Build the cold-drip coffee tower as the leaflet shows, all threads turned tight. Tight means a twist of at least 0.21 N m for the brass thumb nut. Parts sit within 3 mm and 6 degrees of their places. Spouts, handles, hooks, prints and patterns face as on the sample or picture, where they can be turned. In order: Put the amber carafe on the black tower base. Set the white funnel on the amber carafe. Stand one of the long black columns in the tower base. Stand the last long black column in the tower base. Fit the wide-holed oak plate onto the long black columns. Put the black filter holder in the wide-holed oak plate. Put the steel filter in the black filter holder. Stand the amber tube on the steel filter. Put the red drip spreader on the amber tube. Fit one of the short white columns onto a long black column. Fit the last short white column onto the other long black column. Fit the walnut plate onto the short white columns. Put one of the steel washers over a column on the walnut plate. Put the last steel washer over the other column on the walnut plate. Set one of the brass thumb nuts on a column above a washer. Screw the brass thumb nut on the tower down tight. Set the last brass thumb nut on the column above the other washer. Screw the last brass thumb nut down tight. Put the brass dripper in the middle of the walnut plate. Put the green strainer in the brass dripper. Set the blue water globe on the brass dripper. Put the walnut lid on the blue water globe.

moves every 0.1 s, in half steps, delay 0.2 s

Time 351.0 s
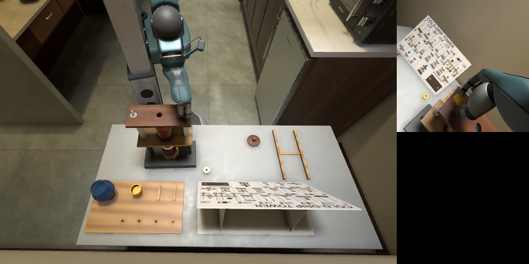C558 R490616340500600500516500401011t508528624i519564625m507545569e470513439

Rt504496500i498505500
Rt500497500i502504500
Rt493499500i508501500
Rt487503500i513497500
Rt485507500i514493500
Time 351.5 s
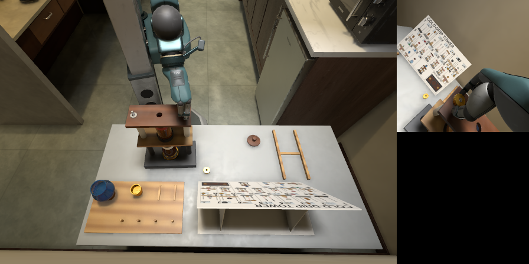C558 R490616340500600500516500401018t514524625i516569626m507545569e470513439

Rt490509499i509492499
Rt499511499i501489498
Rt509515498i494485496
Rt513516498i492484495
Rt514510499i493488496
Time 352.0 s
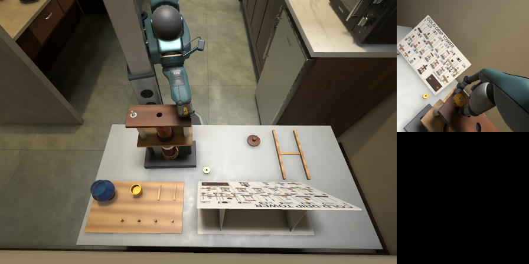C558 R490616340500600500516500401003t499534624i530560625m507545569e470513439

hold
Rt514510498i493488495
Rt515511497i493488495
Rt516512496i493488494
Rt516513496i493487495
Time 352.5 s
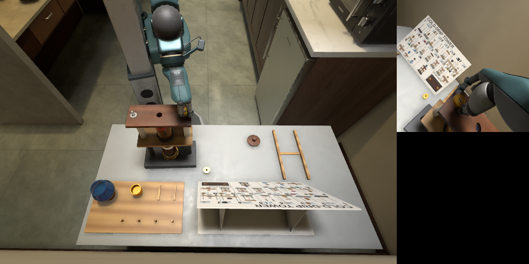C558 R490616340500600500516500401004t502533624i527560625m507545569e470513439

Rt516514495i494486494
Ri495486495
Rt515517495
Rt509498501i496503500
Rt508495500i497506500
